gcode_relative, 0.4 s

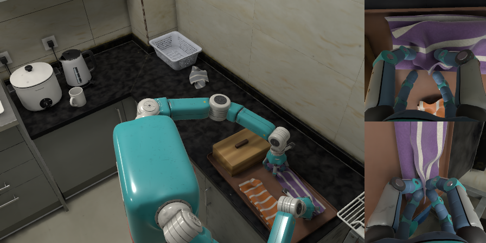R 599 -201 35, 68 20 -71, 66 -58 47, 7, tips 0 -10 121, 9 0 120, 0 10 121, -10 0 120. L 560 34 25, 4 0 -100, 85 -53 4, 40, tips 0 27 123, 27 0 123, 0 -27 124, -26 0 123. Base. Camera -28 -786 1259, 15 71 -69, 96 -27 -7

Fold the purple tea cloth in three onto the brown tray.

T1 G91 G1 X0.0 Y0.0 Z0.0 A0.0 B0.0 C0.0 S10.9
T1 M100 (thumb) 0.0 -2.7 1.5
T1 M100 (index) 3.1 0.0 2.0
T1 M100 (middle) 0.0 3.4 1.5
T1 M100 (ring) -3.1 0.0 1.8
T2 G91 G1 X-1.6 Y0.8 Z-0.6 A0.0 B0.0 C0.0 S39.5
